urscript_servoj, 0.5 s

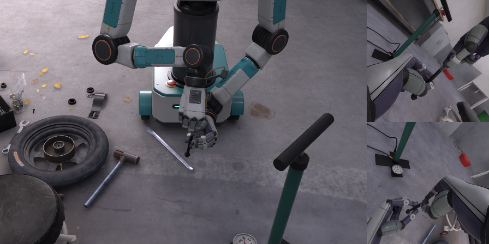R joints 34 20 -55 121 -14 -96 55, 452 -29 337, -11 -10 -99, 99 -5 -10, 0, tips 16 36 121, 16 63 122, 7 34 83, -8 30 75, -17 31 66. L joints 18 14 -57 72 61 55 43, 442 -32 267, 64 -76 -2, -76 -64 -1, 6, tips 16 -37 122, 23 -59 122, 6 -56 123, -8 -29 64, -17 -31 56. Torso joints 10. Camera 1445 -141 1216, -76 6 -65, 5 100 4
servoj([0.5855, 0.3412, -0.9572, 2.1157, -0.2359, -1.6784, 0.9622]) # right
rq_move(255) # right
set_thumb([0.016, 0.036, 0.121]) # right
set_index([0.016, 0.063, 0.122]) # right
set_middle([0.007, 0.034, 0.083]) # right
set_ring([-0.008, 0.030, 0.075]) # right
set_little([-0.017, 0.031, 0.066]) # right
servoj([0.3080, 0.2478, -1.0018, 1.2610, 1.0592, 0.9620, 0.7442]) # left
rq_move(239) # left
set_thumb([0.016, -0.037, 0.122]) # left
set_index([0.023, -0.059, 0.122]) # left
set_middle([0.006, -0.056, 0.123]) # left
set_ring([-0.008, -0.029, 0.064]) # left
set_little([-0.017, -0.031, 0.056]) # left
set_torso([0.010])

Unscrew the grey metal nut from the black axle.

servoj([0.8424, 0.6536, -1.0398, 2.0916, 0.5935, -1.1625, 0.1564]) # right
set_thumb([0.017, 0.047, 0.117]) # right
set_index([0.018, 0.052, 0.119]) # right
set_middle([0.007, 0.031, 0.075]) # right
set_ring([-0.008, 0.028, 0.068]) # right
set_little([-0.016, 0.030, 0.059]) # right
rq_move(255) # left
set_thumb([0.016, -0.046, 0.119]) # left
set_index([0.022, -0.056, 0.121]) # left
set_middle([0.006, -0.050, 0.120]) # left
set_ring([-0.008, -0.029, 0.063]) # left
set_little([-0.016, -0.031, 0.058]) # left
